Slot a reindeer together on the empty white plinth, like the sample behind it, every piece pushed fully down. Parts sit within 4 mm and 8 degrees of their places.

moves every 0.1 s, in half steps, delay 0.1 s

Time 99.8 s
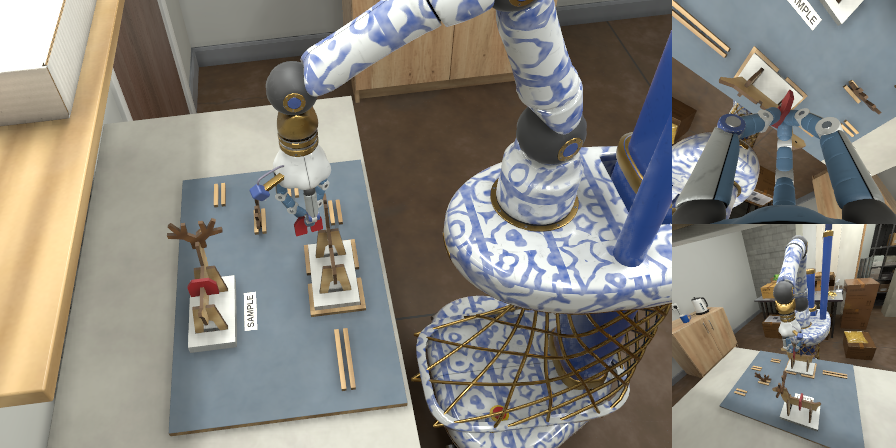C550 R481711431500600494475506597002t500487646i506504646m494504645e553616447

R535508482498522496500
R516508494499510497500
hold
R501500498
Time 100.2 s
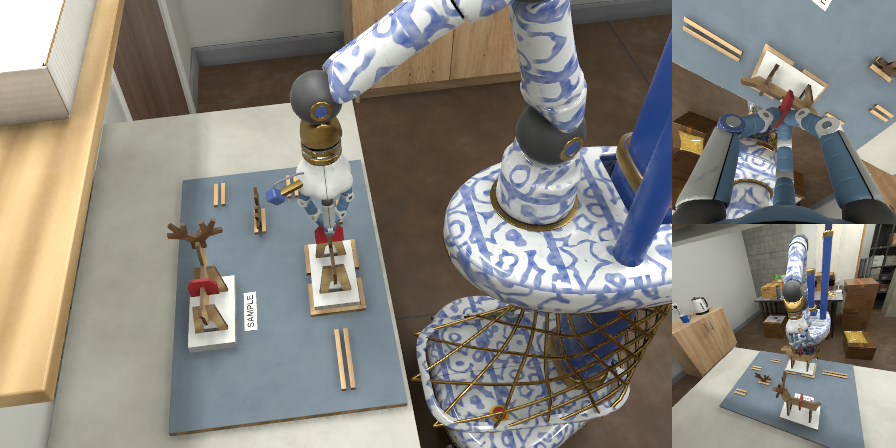C550 R488713427500600493490507599002t500487646i506504646m494504645e559614448

hold
hold
R500504500503498499500
R501506498504496500500
R499510497
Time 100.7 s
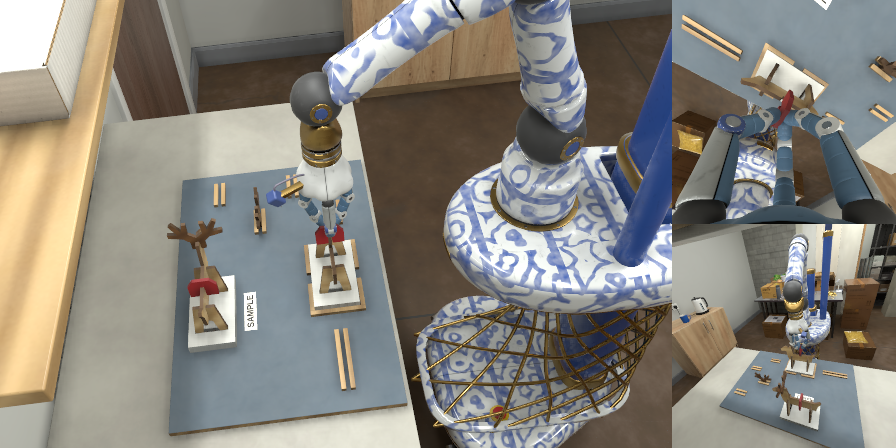C550 R488713427501600495489505599002t500487646i506504646m494504645e559614447

R500510500502500501500
R500512500502500501500
R500510500
R500510500
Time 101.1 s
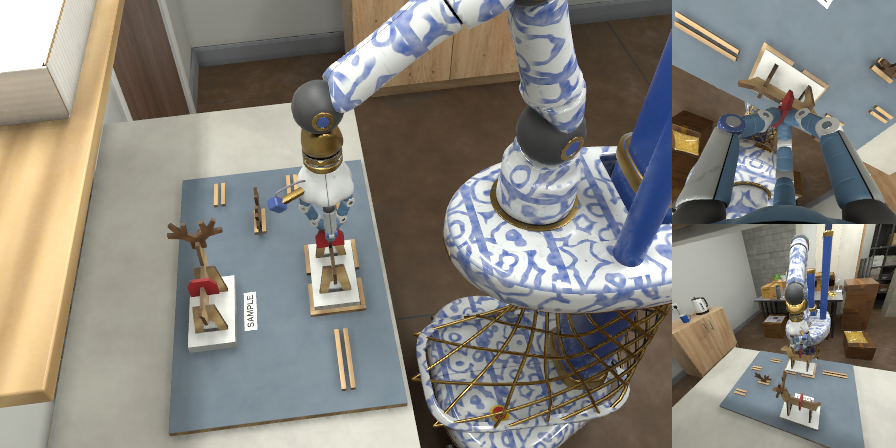C550 R488716427500600496488504599002t500487646i506504646m494504645e558614446

R500510500
R500510500
R500510500
R500512500
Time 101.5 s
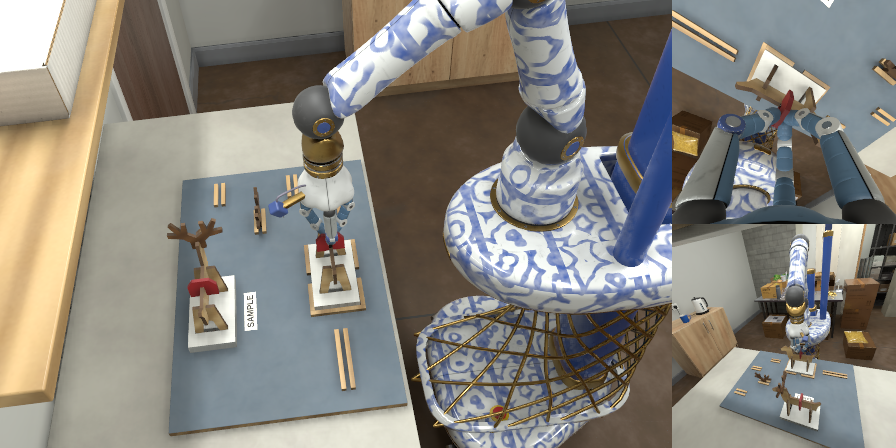C550 R488718427500600496488504599002t500487646i506504646m494504645e557614446

R500512500
R500510500
R500510500
R500512500
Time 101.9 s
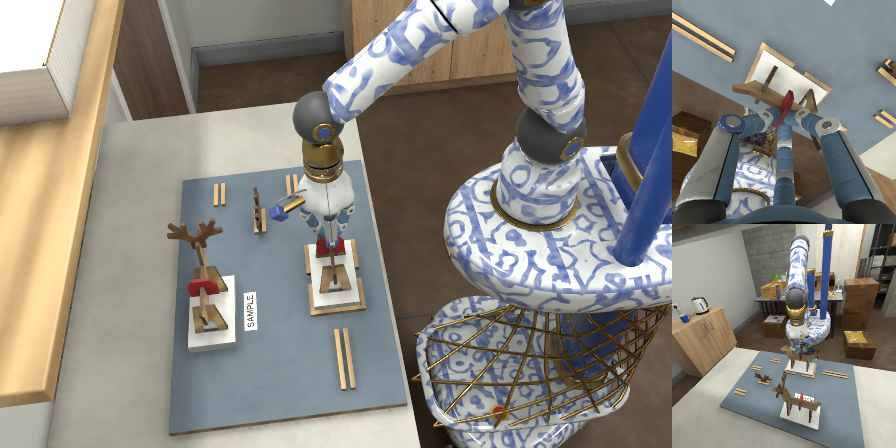C550 R488720427500600496488504599002t500487646i506504646m494504645e556615445

R500512500
R500508500
R500506500
R500504500
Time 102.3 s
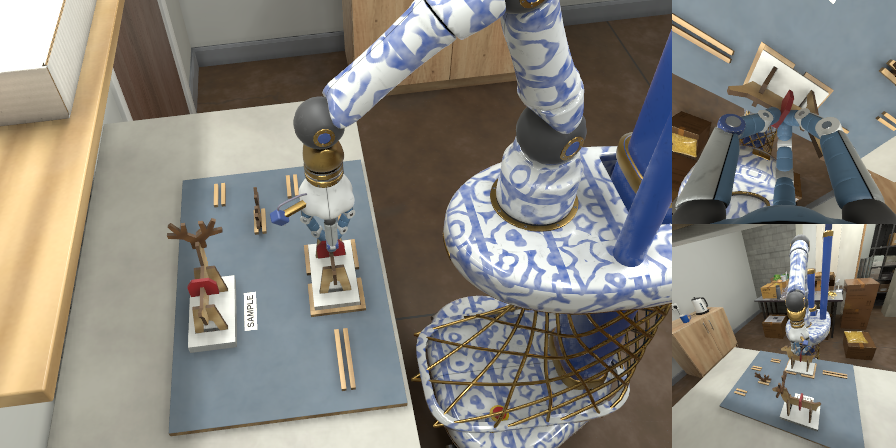C550 R488722427500600496488504599002t500487646i506504645m494504645e555615445

R500500500
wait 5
R500498500t500509495i490493493m510493493
Rt500504499i496497498m504497498
R500498500t500499500i501500500m499500500
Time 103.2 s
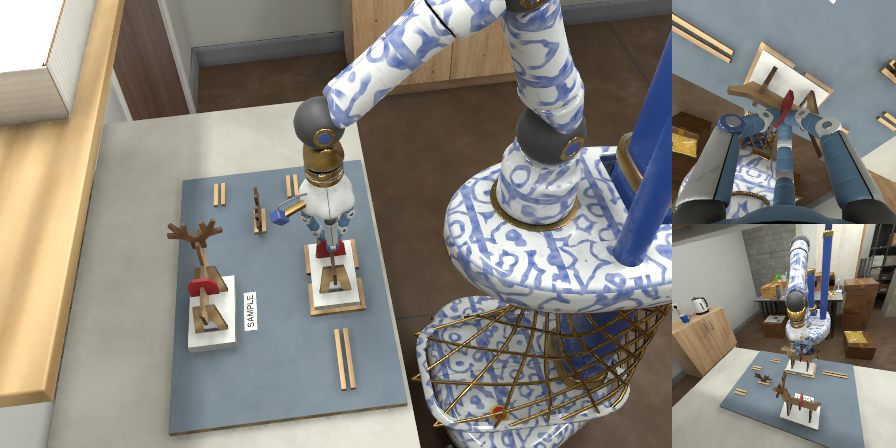C550 R488722427500600496488504599003t500487646i506504646m494504645e555615445

Rt500499500i501501500m499501500
Rt500499499i501501499m498501499
Rt500498499i502501499
Rt500495500i505503500m495503500
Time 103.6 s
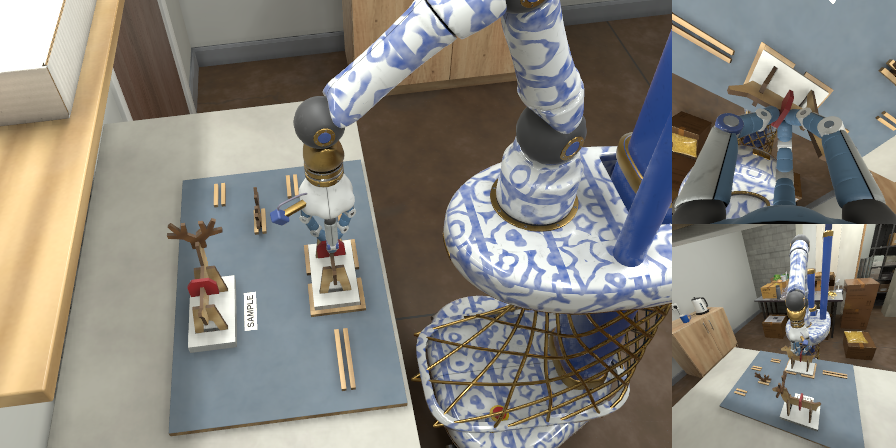C550 R488722427500600496488504599007t500485646i507506645m492506645e555615445

Rt500491500i510505501m491505501
Rt500494500m491505501
Rt500498500i507503501m493503501
R500496500t500500501i505502501m495502501
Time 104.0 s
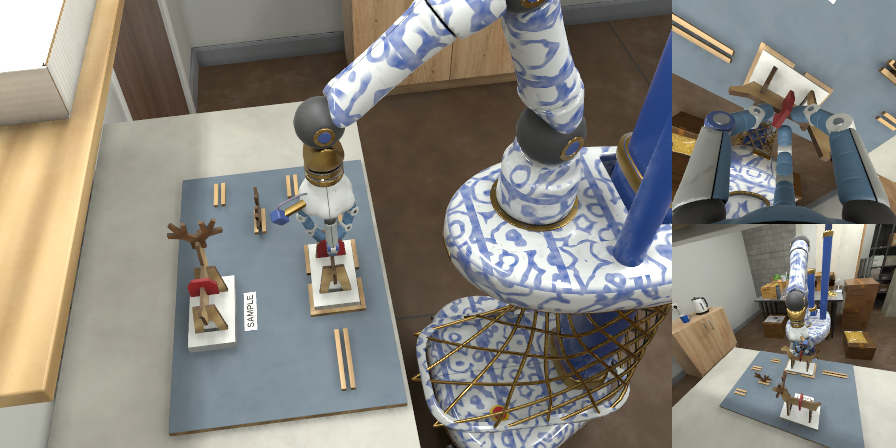C550 R488722427500600496488504599025t500477646i516510646m484510646e555615445

R499484502
R496468502500498500500
R483450504500490500500i501500500
R467444507500476500500t500500499
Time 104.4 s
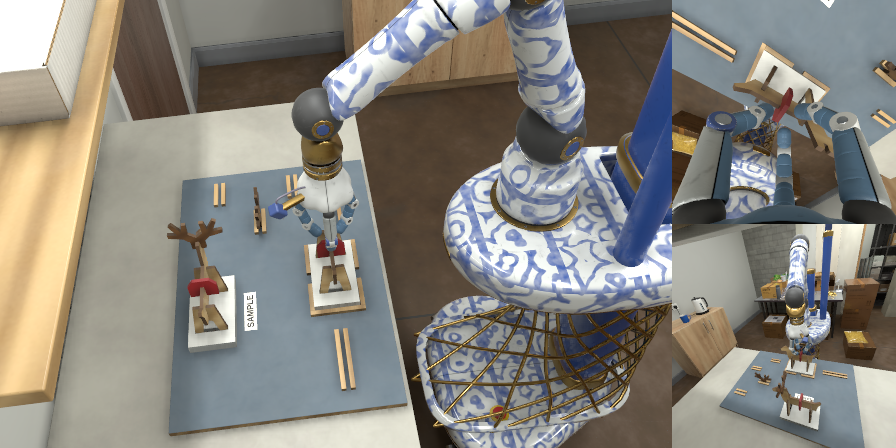C550 R487717427500600496487504599028t500478647i519511647m481511647e556615446

R440458519502454501500
R420482532503436502500
R414506545502426501500
R419522557502420501500
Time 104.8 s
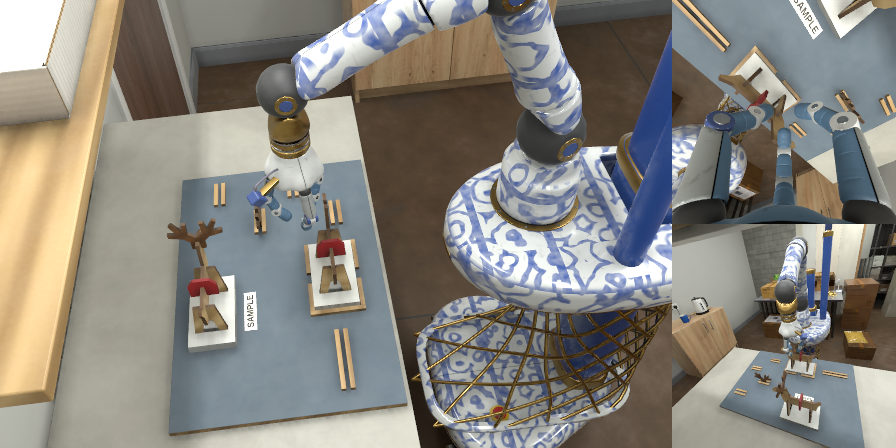C550 R474710432501600497452503588029t500478646i519511647m481511647e550617446

R428534568501418503500
R436542578502418504500
R445546586502418504500
R451546588502420501500
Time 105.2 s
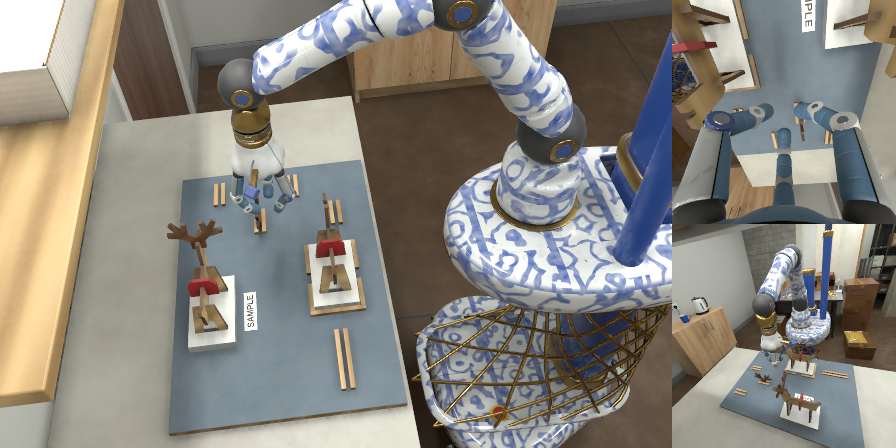C550 R459718447501600499411501545029t500478646i519511647m481511647e536624449

R460542581502428501500
R469536571501440503500
R479524551501458503500
R486514529502474501500
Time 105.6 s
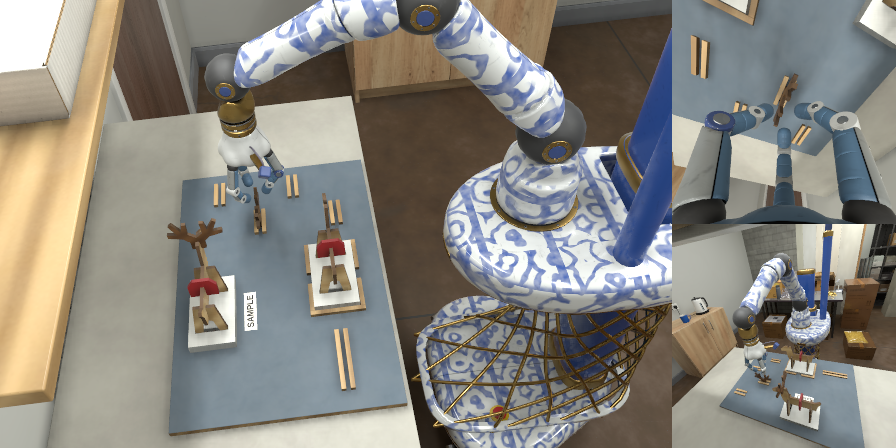C550 R451727464501600499400501498029t500478646i519511647m481511647e526631458

R492506512502486501500
hold
R500498500
hold
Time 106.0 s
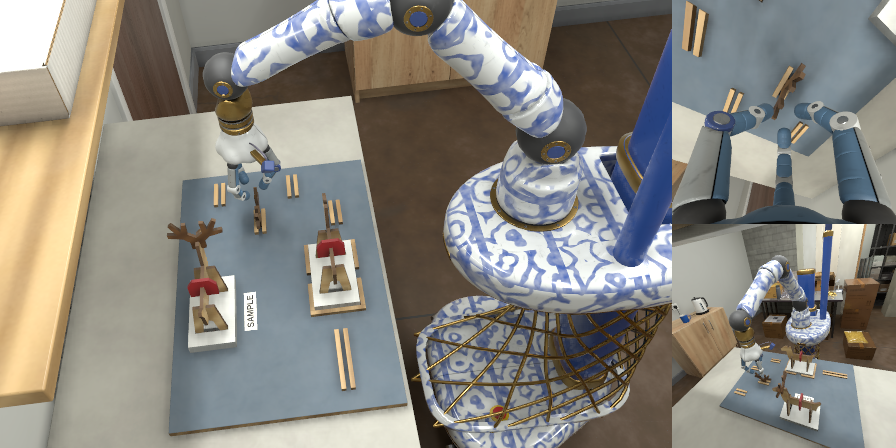C550 R450728466500600500401500489029t500478646i519511647m481511647e525632460

R500502500
R502514501
R502526501
R500538500
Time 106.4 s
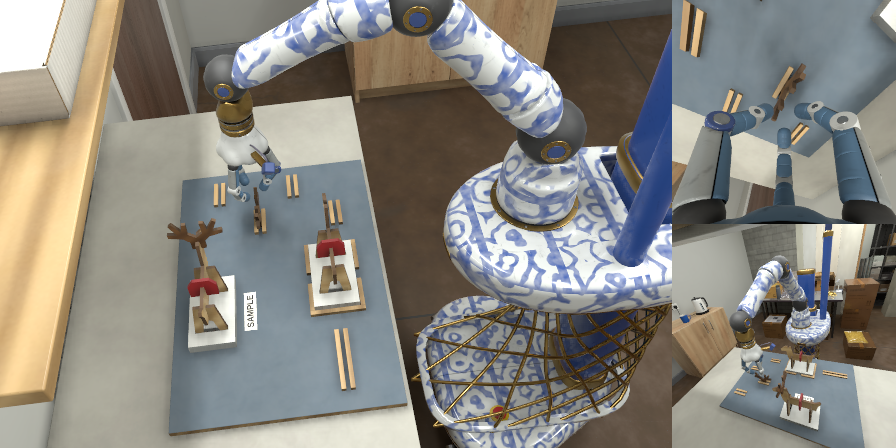C550 R450730467500600500401500490029t500478646i519511647m481511647e524633460

R501544498t500502500i497499500m502498500
R501544498t500504500i495497500m504497500
R501538498
R500530500t500504500i495497500m505497500
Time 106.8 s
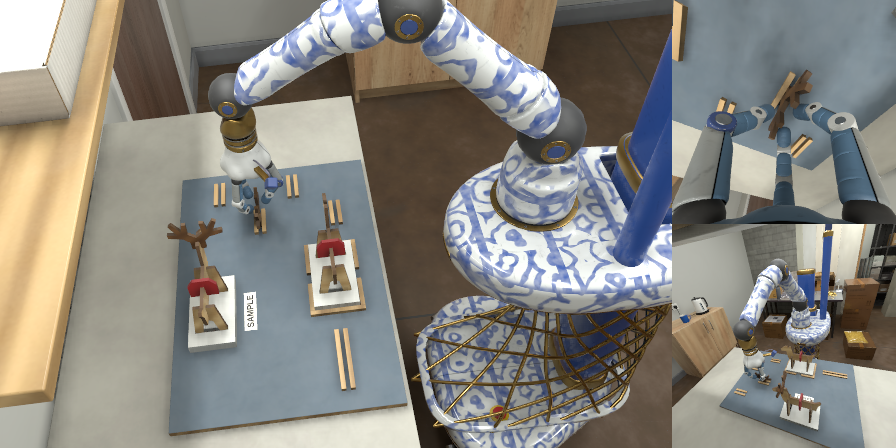C550 R450740466500600500401500490022t500481646i516509647m484509647e521636460

R500522500t500504500i495497500m505498500
Rt500504500i495497500m505498500
R500502500t500504501i495497500m505497500
Rt500504501i495497500m505497500
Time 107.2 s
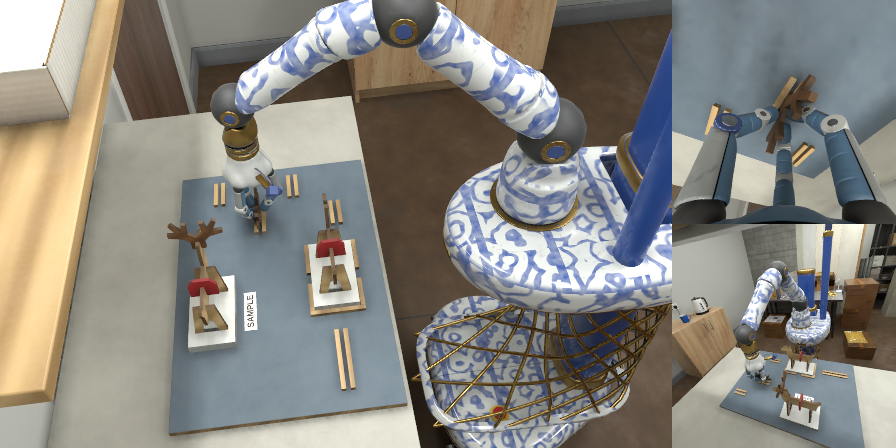C550 R450743466500600500401500490011t500485647i511506647m489507647e520637460

Rt500505500i495497500m505497500
Rt500500499i499499499m505497499
Rt500502499i498498499m502498499
Rt500507497i493495496m506495496
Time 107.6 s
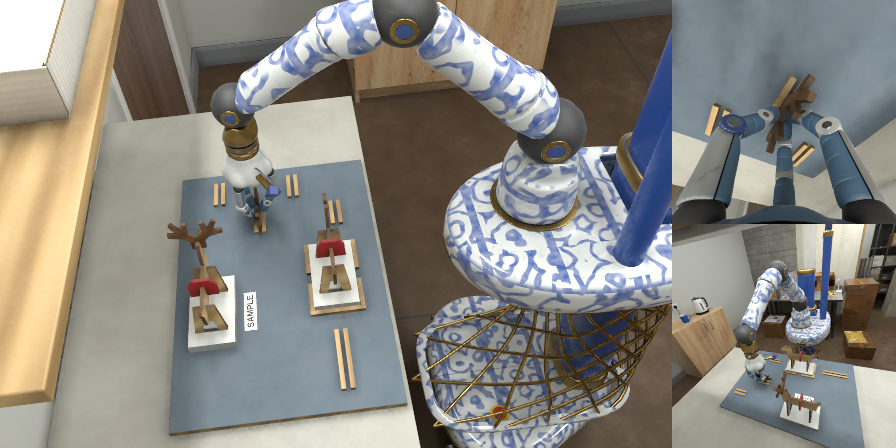C550 R450743466500600500401500490006t500486647i508506647m493505647e520637460

Rt500513494i487492492m510493493
R500498500t500515492i484490489m514491490
R500486500i486490490
R501470498500502500500t500513493i486490490
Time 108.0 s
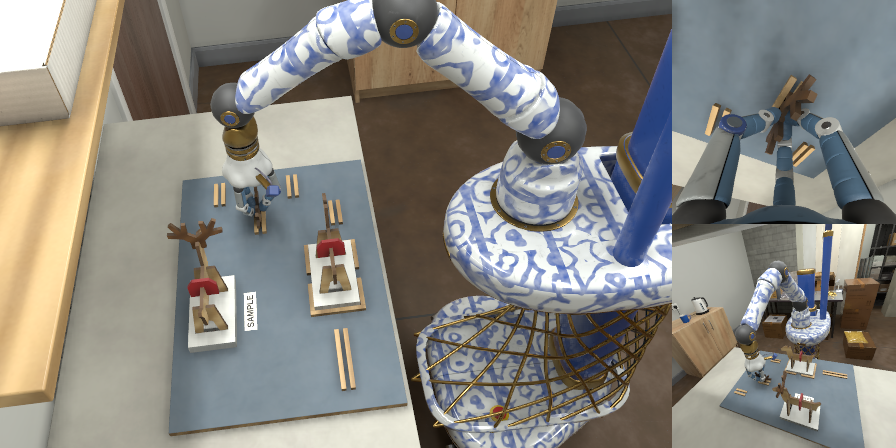C550 R450742466500600500401500490002t500488647i506505646m494505646e520637460

R509456494500512500500
R520446484498524499500
R536432473498544499500
R551424464498562499500
